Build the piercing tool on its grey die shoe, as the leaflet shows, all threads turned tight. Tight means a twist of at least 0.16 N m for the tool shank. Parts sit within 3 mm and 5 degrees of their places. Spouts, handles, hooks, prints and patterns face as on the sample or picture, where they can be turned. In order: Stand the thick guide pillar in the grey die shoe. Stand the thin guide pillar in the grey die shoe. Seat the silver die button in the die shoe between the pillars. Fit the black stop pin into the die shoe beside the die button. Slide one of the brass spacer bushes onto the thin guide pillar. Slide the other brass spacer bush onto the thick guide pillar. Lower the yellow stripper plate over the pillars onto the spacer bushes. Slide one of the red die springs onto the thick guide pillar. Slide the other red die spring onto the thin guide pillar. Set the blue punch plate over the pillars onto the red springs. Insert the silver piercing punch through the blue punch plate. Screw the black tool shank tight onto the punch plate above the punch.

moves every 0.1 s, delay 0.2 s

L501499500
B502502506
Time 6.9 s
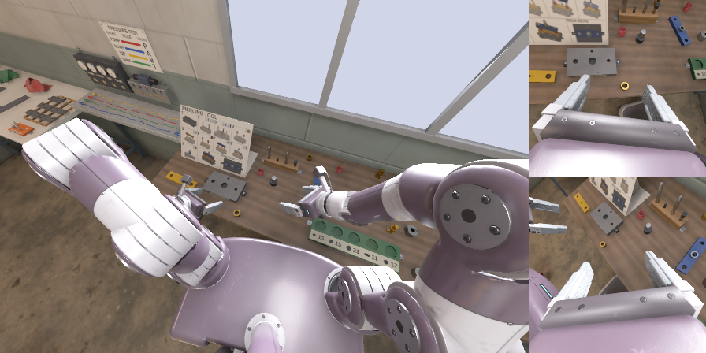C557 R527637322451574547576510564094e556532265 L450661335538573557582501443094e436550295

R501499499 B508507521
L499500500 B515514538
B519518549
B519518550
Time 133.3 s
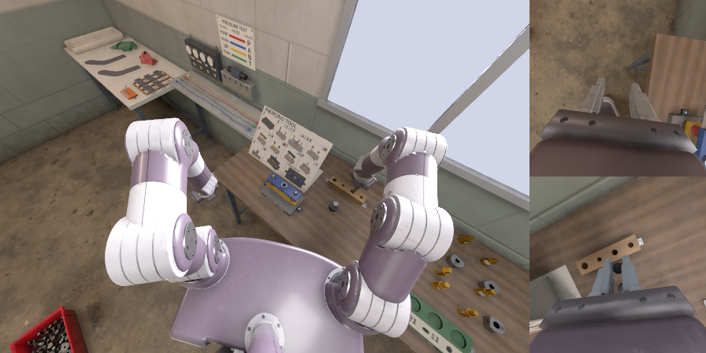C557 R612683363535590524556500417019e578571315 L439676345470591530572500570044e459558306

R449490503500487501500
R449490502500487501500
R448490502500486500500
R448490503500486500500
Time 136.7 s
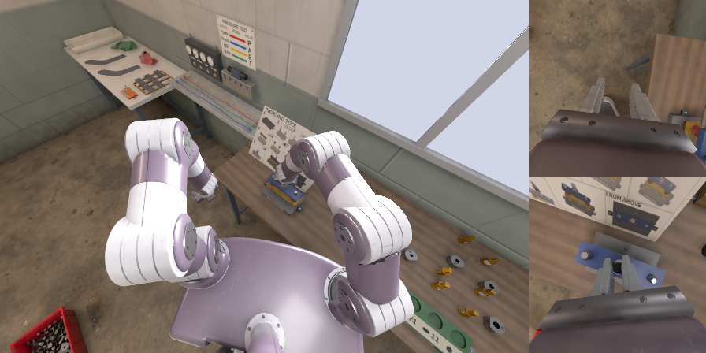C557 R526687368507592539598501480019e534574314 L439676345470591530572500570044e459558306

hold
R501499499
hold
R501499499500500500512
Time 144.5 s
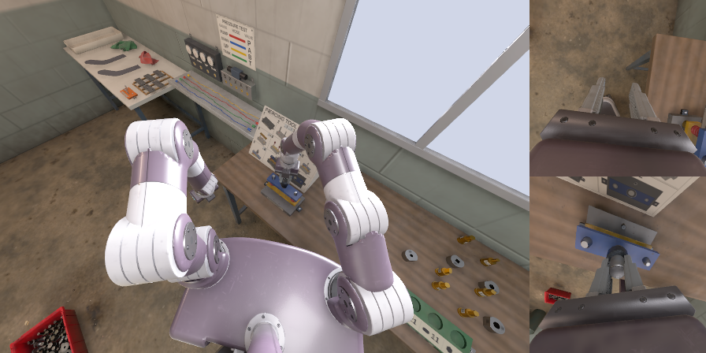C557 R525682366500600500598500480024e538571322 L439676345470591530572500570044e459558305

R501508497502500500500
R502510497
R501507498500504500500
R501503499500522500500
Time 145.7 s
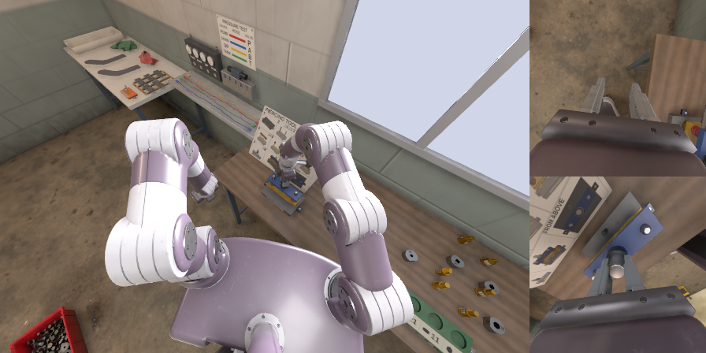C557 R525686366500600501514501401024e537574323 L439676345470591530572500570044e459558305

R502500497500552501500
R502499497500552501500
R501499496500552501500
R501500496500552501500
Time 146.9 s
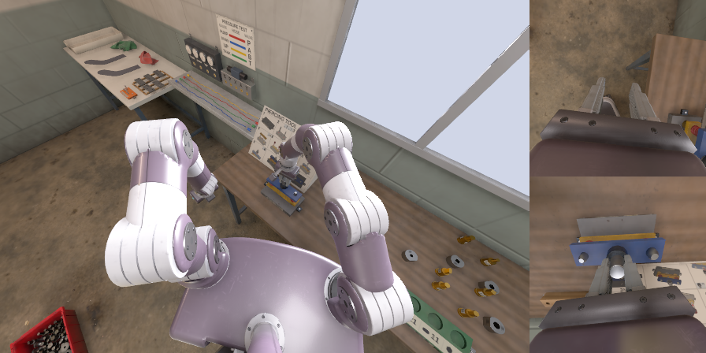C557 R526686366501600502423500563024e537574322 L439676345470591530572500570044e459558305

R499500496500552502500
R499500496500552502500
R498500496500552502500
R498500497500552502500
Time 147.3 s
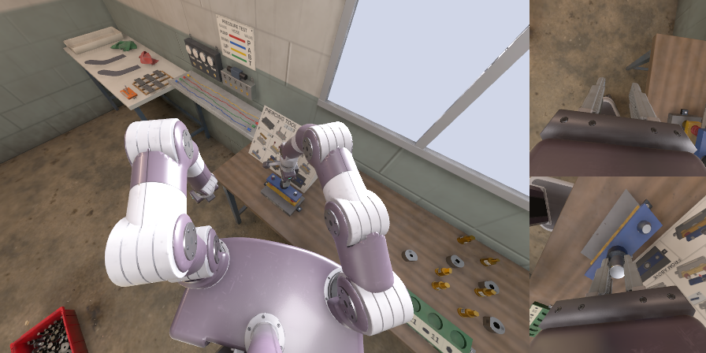C557 R526686366501600501491499600024e537574323 L439676345470591530572500570044e459558305

R498500497501552502500
R498500497501553502500
R498500498501548502500
R499500498500529501500
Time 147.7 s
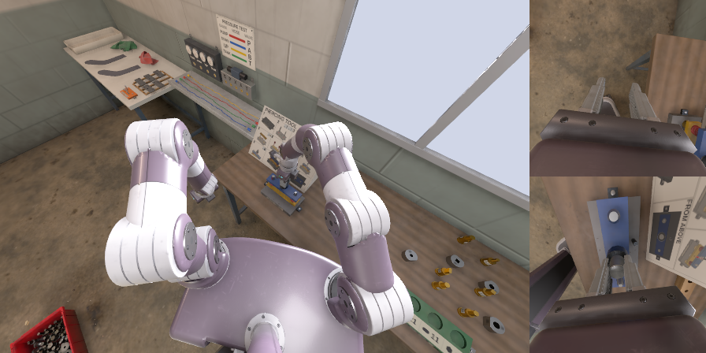C557 R526686365501600501566498575024e537574323 L439676345470591530572500570044e459558306

R499499499500510501500
hold
hold
R499499499501499501510
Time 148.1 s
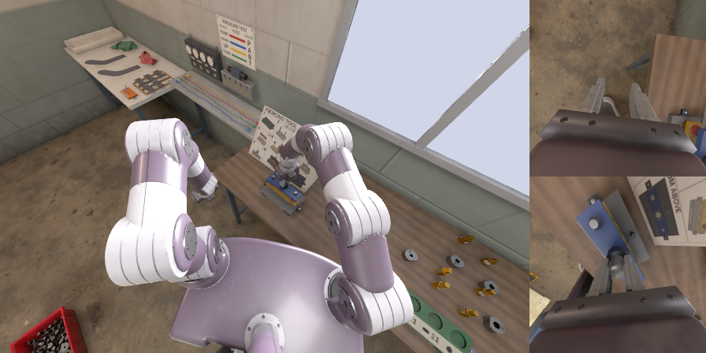C557 R526686365501600501589499547024e537574322 L439676345470591530572500570044e459558306

R499499499501496501509
R499498499500478500500
R500498499500458500500
R501499499500450500500
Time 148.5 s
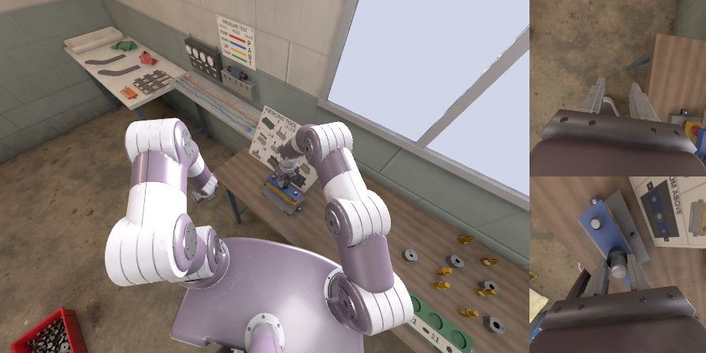C557 R526686365500600501585499552033e538574322 L439676345470591530572500570044e459558306

R501500499500449500500
R501499499500449500500
R501499499500449500500
R500499499500449499500
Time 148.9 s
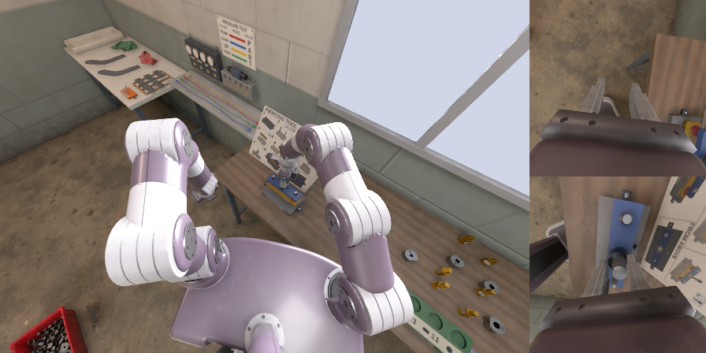C557 R526686365500600501526499596033e537574322 L439676345470591530572500570044e459558306

R500499499500449499500
R501499499500449500500
R501499499500449500500
R501499499500449500500
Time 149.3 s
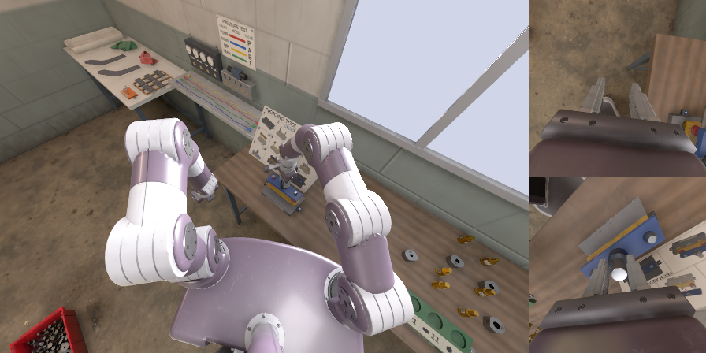C557 R525686365501600501459499591033e537574322 L439676345470591530572500570044e459558306

R501499499500449500500
R501499499500449499500
R500499499500450499500
R500499499500450500500
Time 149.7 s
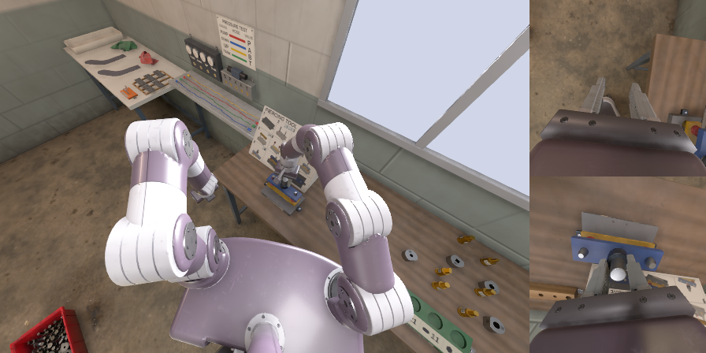C557 R526686366500600501404500526033e538575322 L439676345470591530572500570044e459558306

R501499499500449500500
R501499499500448499500
R501499498500449499500
R501500498500450500500
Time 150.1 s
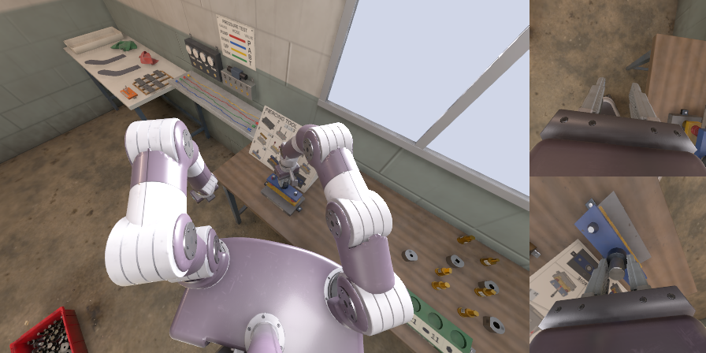C557 R526686366500600501408500460033e538575322 L439676345470591530572500570044e459558306

R501500499500449500500
R500499499500448500500
R500499499500449499500
R501499499501449499500
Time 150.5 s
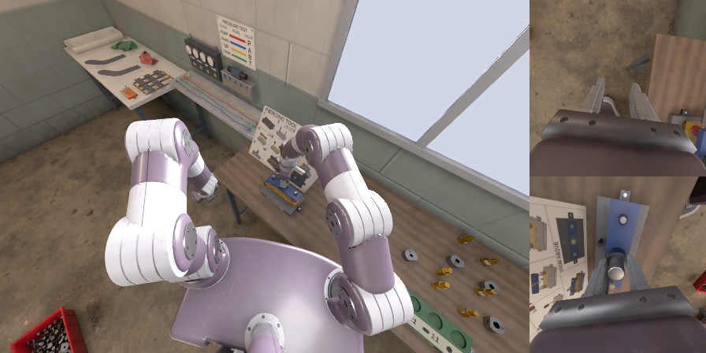C557 R526686366500600501473501404033e538575322 L439676345470591530572500570044e459558306

R501499498501449500500
R501499498500449500500
R501499499500449499500
R501499499500449499500
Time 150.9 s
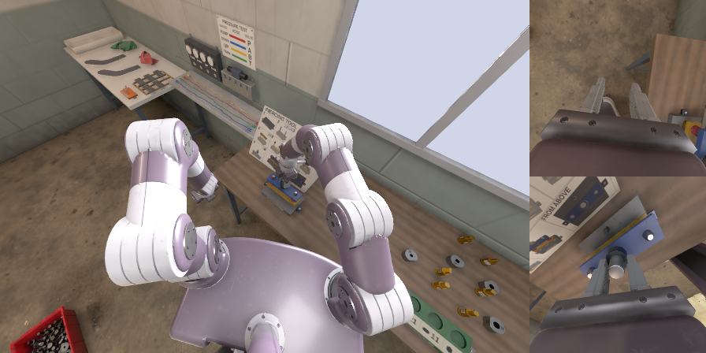C557 R526686365500600501549501413033e538575322 L439676345470591530572500570044e459558306

R500499499500449500500
R500499499500449500500
R501499499500452500500
R501499499500471500500
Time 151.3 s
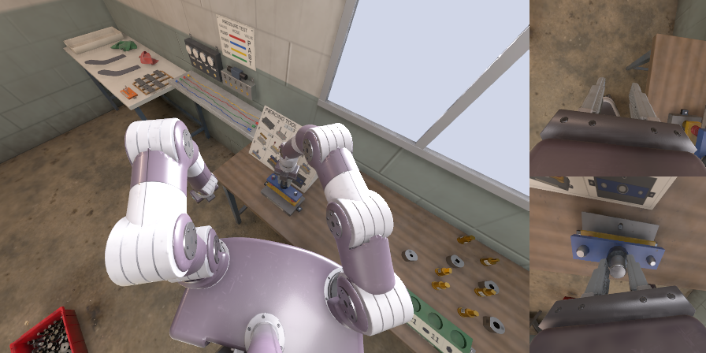C557 R525686366500600501596500472033e538575322 L439676345470591530572500570044e459558306

R501499499500490500500
hold
R501499499501500500467
hold
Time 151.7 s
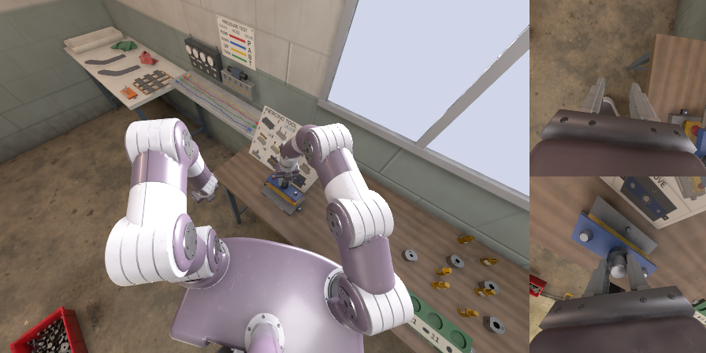C557 R526686366500600501600500509033e538575322 L439676345470591530572500570044e459558306

hold
hold
R500499498500504500500
R500500498500524500500
R500500498500544500500
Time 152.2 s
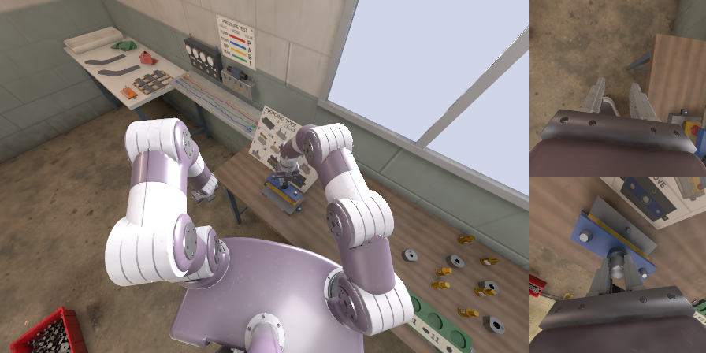C557 R526686365500600501600500508024e538575322 L439676345470591530572500570044e459558306

R500500498500553501500
R501500498500555501500
R501500498500554501500
R501500498501555501500
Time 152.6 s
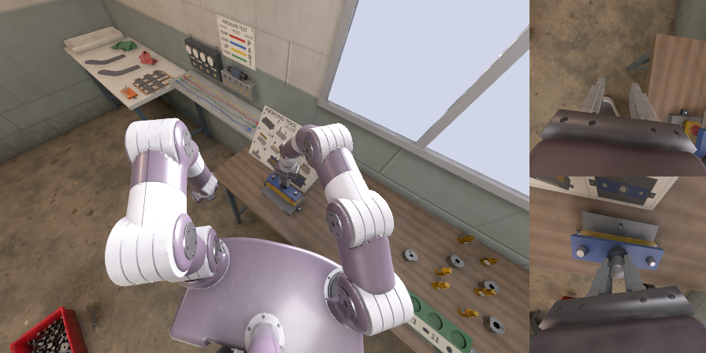C557 R525686365500600501589500454024e538575322 L439676345470591530572500570044e459558306

R501500498501555501500
R501500498501554501500
R502500497501555501500
R502500497501555501500
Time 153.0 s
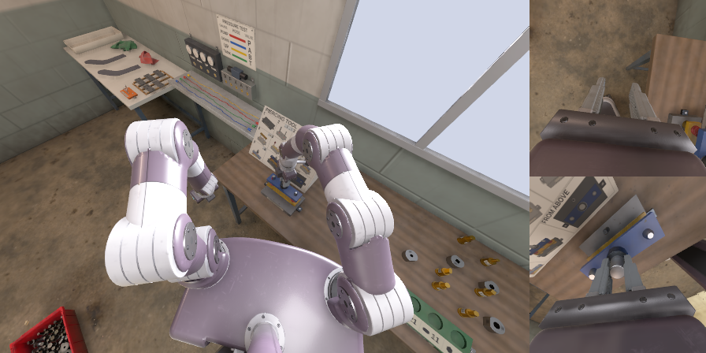C557 R526686366501600501526501404024e538575322 L439676345470591530572500570044e459558305

R501500497501555502500
R501500497501555502500
R501500497500554501500
R501500496500555501500
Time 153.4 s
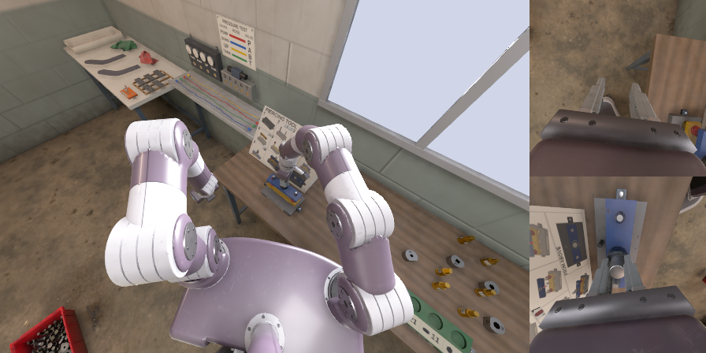C557 R526686366501600501446501416024e538575321 L439676345470591530572500570044e459558305

R501500496500555501500
R501500496500555501500
R501500496500555501500
R500500496500555502500
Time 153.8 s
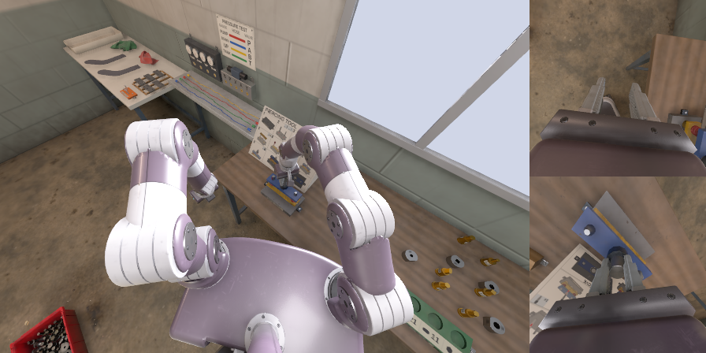C557 R526686366501600501401501483024e537575321 L439676345470591530572500570044e459558305

R500500496500554502500
R499500496500555501500
R499500496500555501500
R499500497500555502500
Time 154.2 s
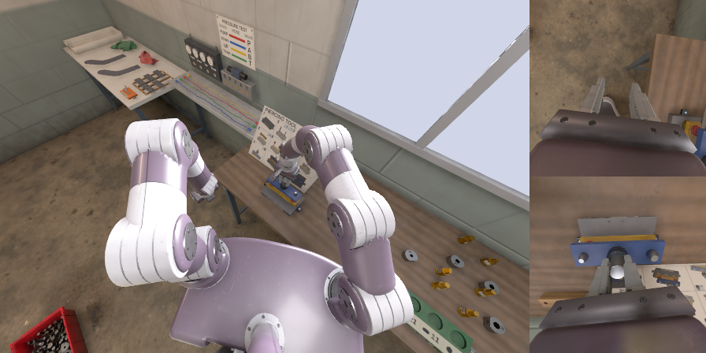C557 R526686366501600501421500562024e537575321 L439676345470591530572500570044e459558305

R499500497500555502500
R499500497500555502500
R499500498501555501500
R499500498501554501500
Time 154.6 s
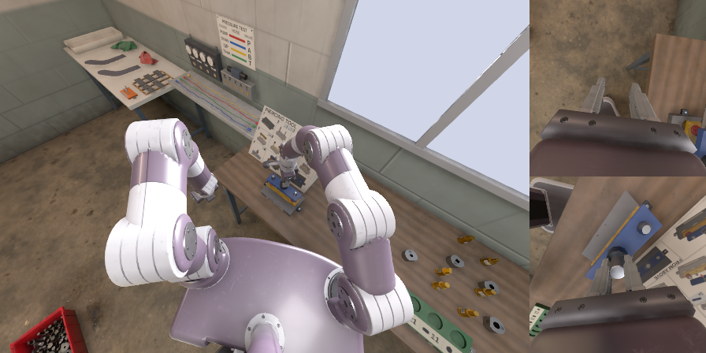C557 R526686366501600501494499600024e537576322 L439676345470591530572500570044e459558305

R499500498501555502500
R499500499500551501500
R499500499500531501500
hold
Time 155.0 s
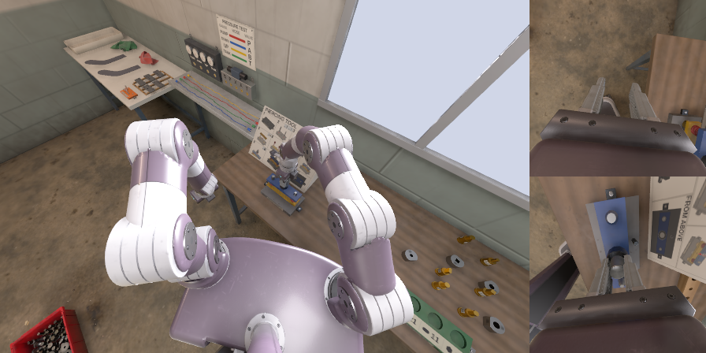C557 R526686365501600501562499578024e538576322 L439676345470591530572500570044e459558306

hold
R499499499501500500500
hold
hold
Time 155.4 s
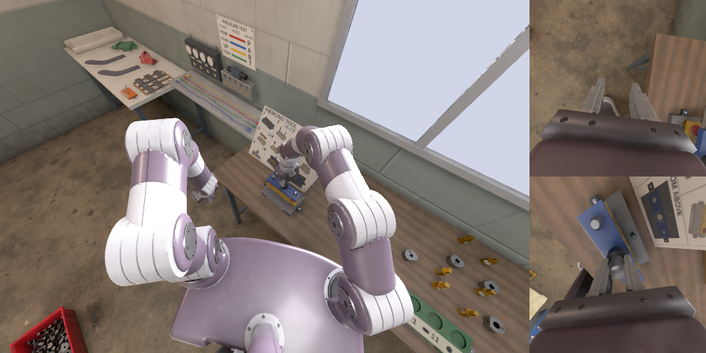C557 R526686365500600501587499550024e538576322 L439676345470591530572500570044e459558306

R500499499500500500500
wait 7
R500499499500500500510
R500499499500500500509
hold
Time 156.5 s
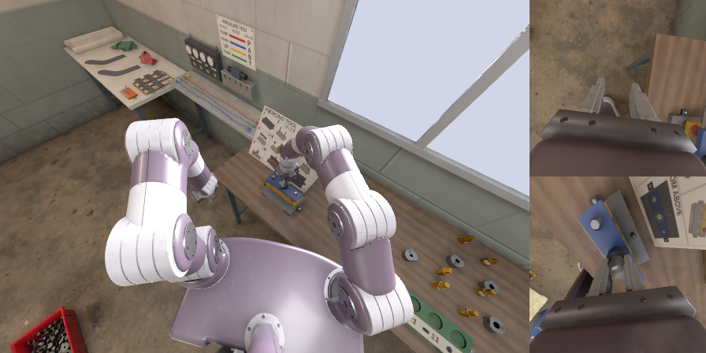C557 R526686365501600501587499549024e538576322 L439676345470591530572500570044e459558306

R500499499501485500500
R501499499501463500500
R501499498500449500500
R501499498500445500500
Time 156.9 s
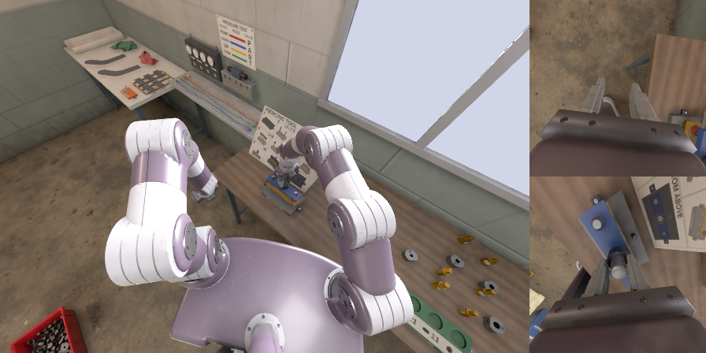C557 R526686366500600501582499557033e538576322 L439676345470591530572500570044e459558306

R501499499500445500500
R501499499500446499500
R501499499500446499500
R500499499500446500500
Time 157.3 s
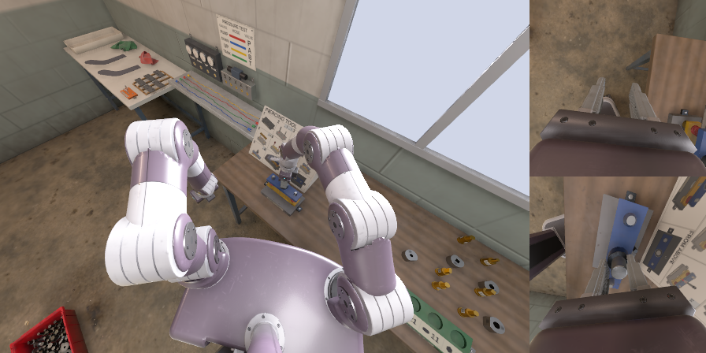C557 R526686365500600501516499599033e538575322 L439676345470591530572500570044e459558306

R500499499500446500500
R501499499500446499500
R501499499500446499500
R501499499500445500500
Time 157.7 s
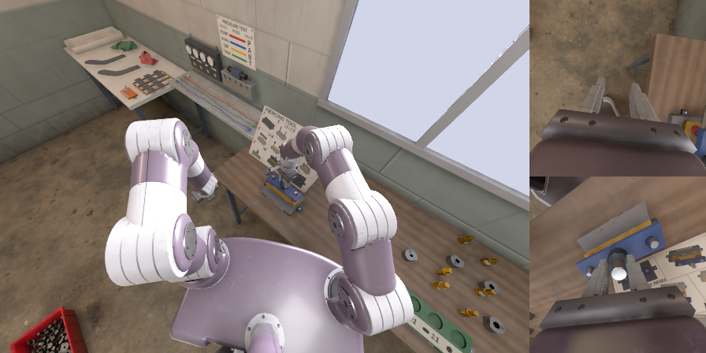C557 R526686365500600501438499578033e538576321 L439676345470591530572500570044e459558306

R501499499500445500500
R500499499500446499500
R500499499500446499500
R501499499500445500500
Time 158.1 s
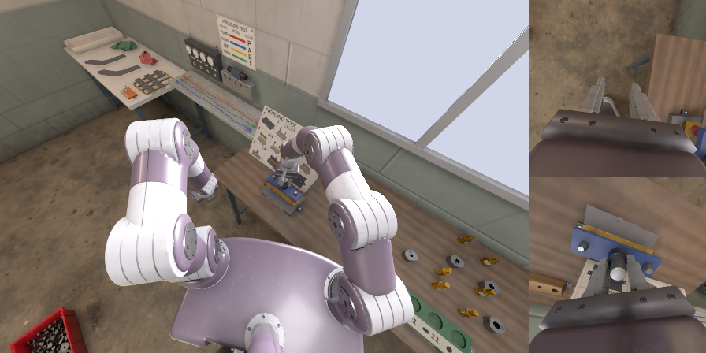C557 R526686365500600501400500506033e538576321 L439676345470591530572500570044e459558306

R501499499500445500500
R501499499500446499500
R501499498500446499500
R500499498500445500500
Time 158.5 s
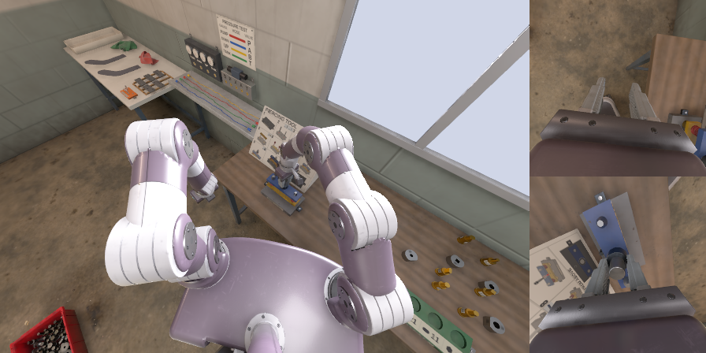C557 R526686366500600501428501430033e538576321 L439676345470591530572500570044e459558306

R500499499500446500500
R501499499500446499500
R501500498500445499500
R501499498500445500500
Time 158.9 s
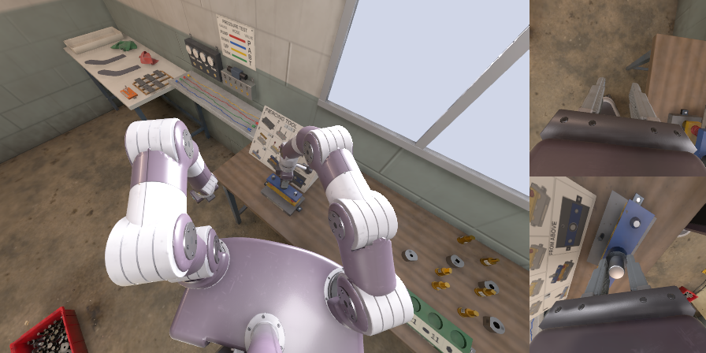C557 R525686366500600501503501400033e538576321 L439676345470591530572500570044e459558306

R501499499500445500500
R501499499501446500500
R501500499500445500500
R501499499500446499500
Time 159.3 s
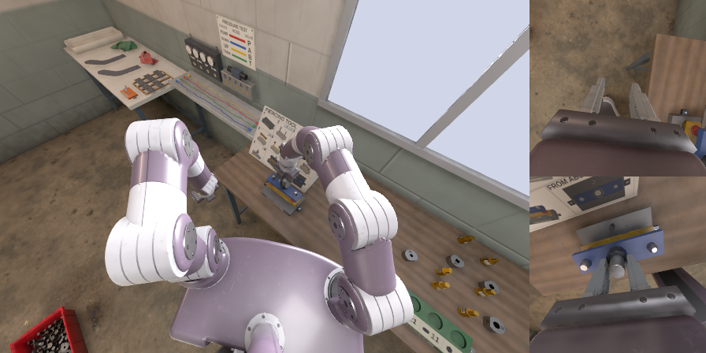C557 R526686366500600501576500435033e538576321 L439676345470591530572500570044e459558306

R500499499500461500500
R500499498500483500500
hold
R501499499501500500467
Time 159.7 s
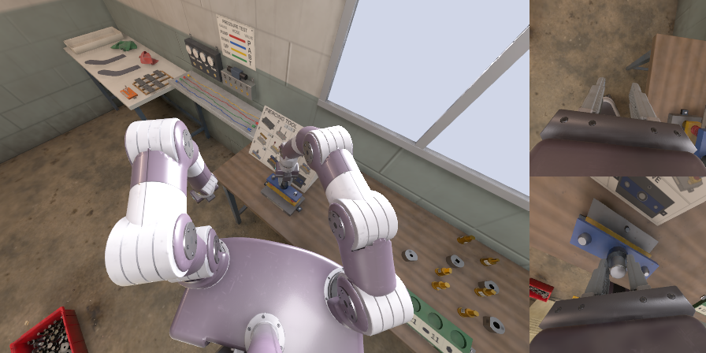C557 R525686366500600501600500504033e538576321 L439676345470591530572500570044e459558306

hold
hold
hold
hold
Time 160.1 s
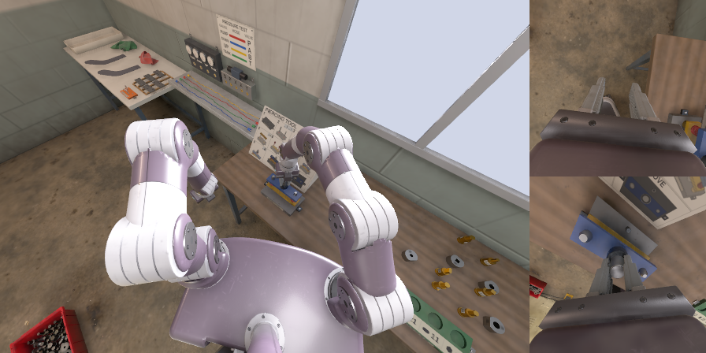C557 R526686365500600501600499508024e538576321 L439676345470591530572500570044e459558306

R500499499500514500500
R500499499500537501500
R501499499500551501500
R501499499500554501500
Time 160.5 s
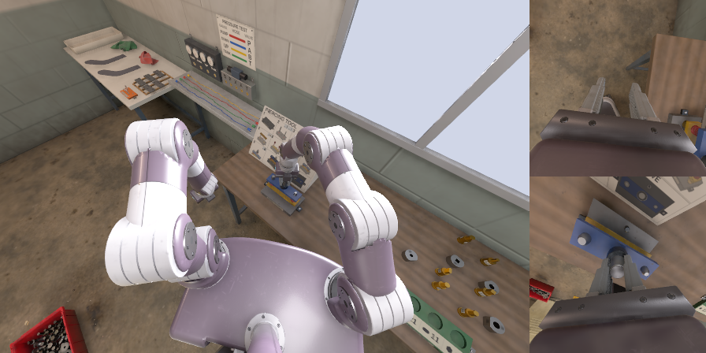C557 R526686365500600501600500491024e538576321 L439676345470591530572500570044e459558306

R501499499501554501500
R501499498501554501500
R501499498501555501500
R501499498501554501500
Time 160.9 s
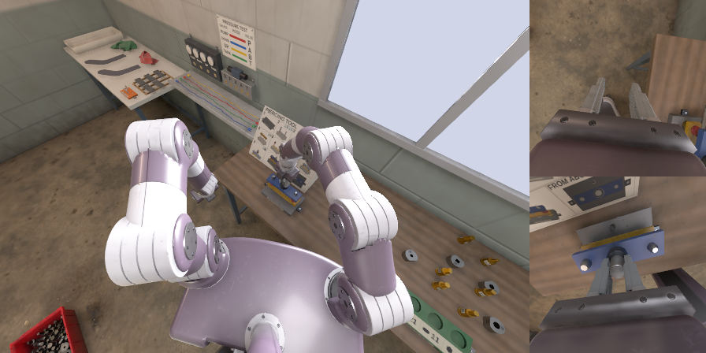C557 R526686365501600501569500428024e538576321 L439676345471591530572500570044e459558306

R501499498501554501500
R501499498501555501500
R502499497501555501500
R502499497501554502500
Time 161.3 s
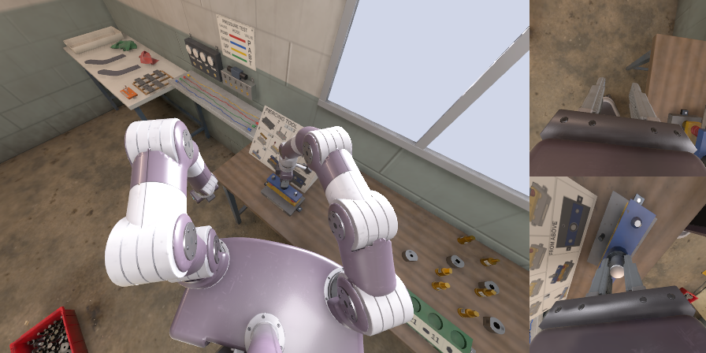C557 R526686365501600501493501400024e538576321 L439676345470591530572500570044e459558305

R502499497501554501500
R501499497501555501500
R501499496501555501500
R501499496500554501500
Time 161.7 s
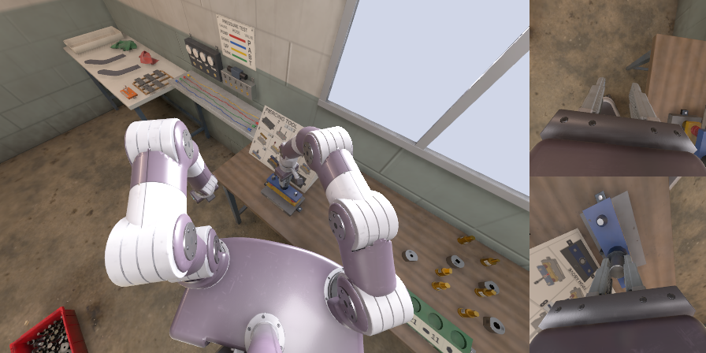C557 R526686366501600501415501447024e538576321 L439676345470591530572500570044e459558305

R501499496500554501500
R500499496500555501500
R500499496500555501500
R500499496500554502500
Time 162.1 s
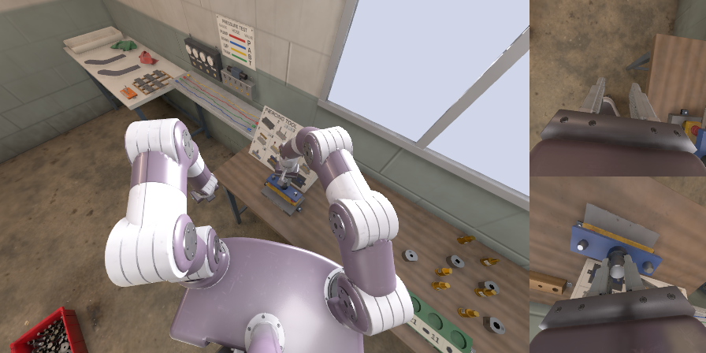C557 R526686366501600501404501527024e538576321 L439676345470591530572500570044e459558305

R500499497500554502500
R499499497500555501500
R499499497501554501500
R499499497501555501500
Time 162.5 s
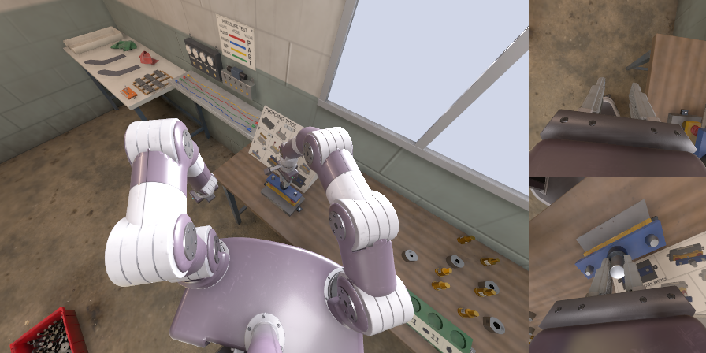C557 R526687366501600501456500590024e538576321 L439676345470591530572500570044e459558305

R499499498500555502500
R499499498500555502500
R499499498501554501500
R499499499501554501500
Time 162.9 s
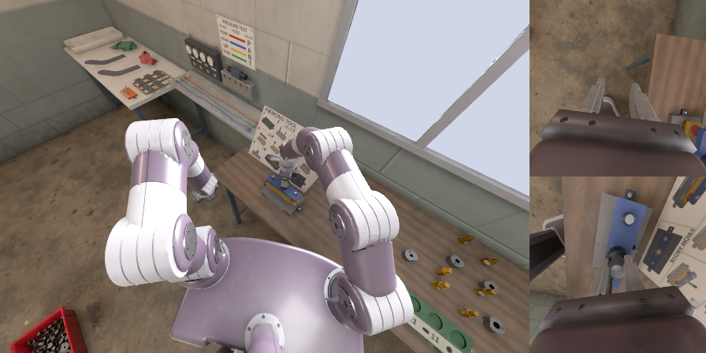C557 R526687365500600501537499593024e538576321 L439676345470591530572500570044e459558305

R499499499501540501500
R499499499501518501500
hold
hold
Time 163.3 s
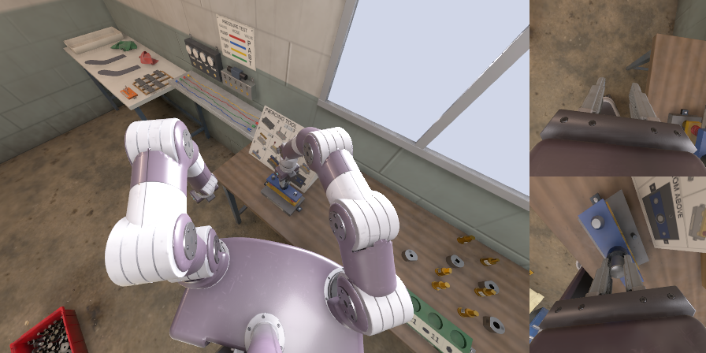C557 R526687365501600501587499550024e538577321 L439676345470591530572500570044e459558306

R500499499501499500510
R500499499501499500509
hold
R500498499
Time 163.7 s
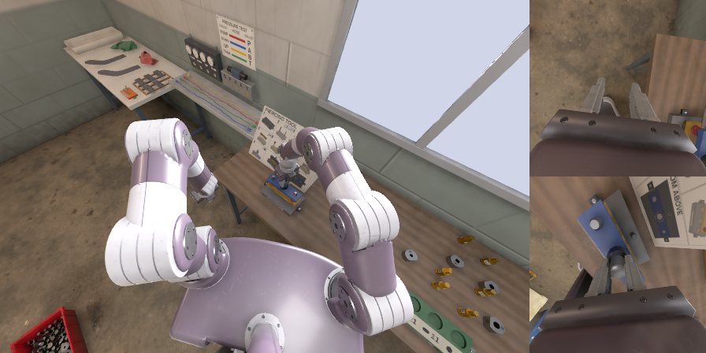C557 R526687365501600501587499549034e538577321 L439676345470591530572500570044e459558306

R500498499500495501500
R501499499500475500500
R501500499500455500500
R501499499500446500500
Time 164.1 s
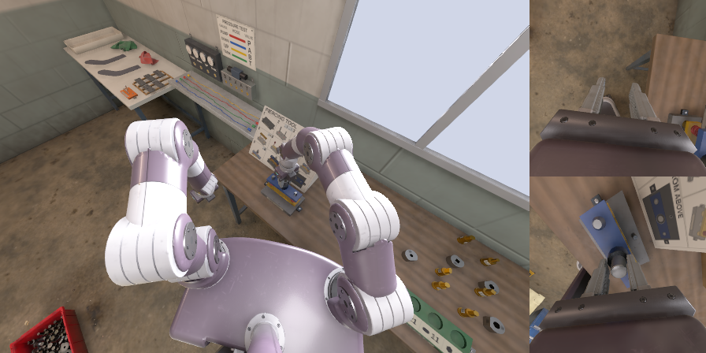C557 R525686365500600501583499556033e538576321 L439676345470591530572500570044e459558306

R501499499500446499500
R500499499500446499500
R500499499500446500500
R501499499500445500500
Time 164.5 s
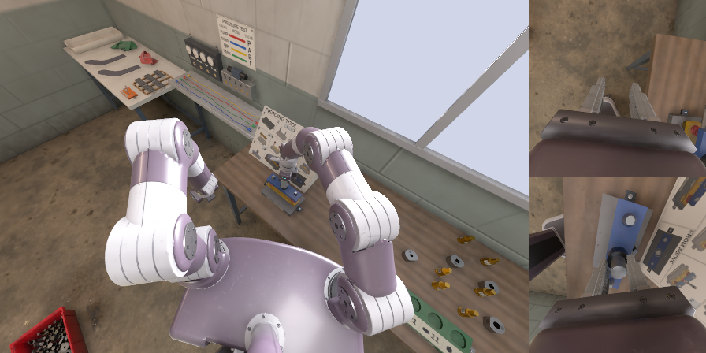C557 R526687365501600501517499599033e538576321 L439676345470591530572500570044e459558306

R501499498500446500500
R501499498500446500500
R501499499500446499500
R501499499500445499500
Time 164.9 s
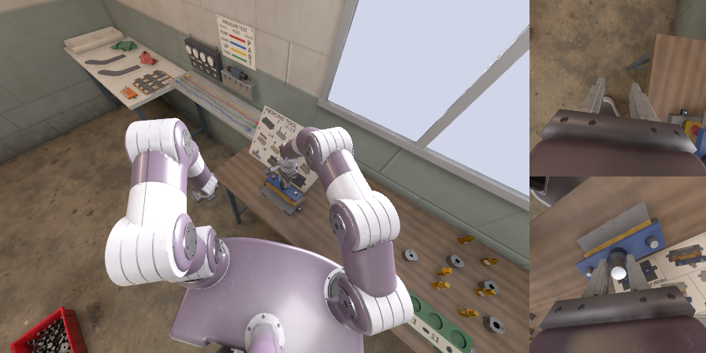C557 R525686365500600501438499579033e538576321 L439676345470591530572500570044e459558306

R500500499500446500500
R501500499500446500500
R501499499500446499500
R501498499500446499500
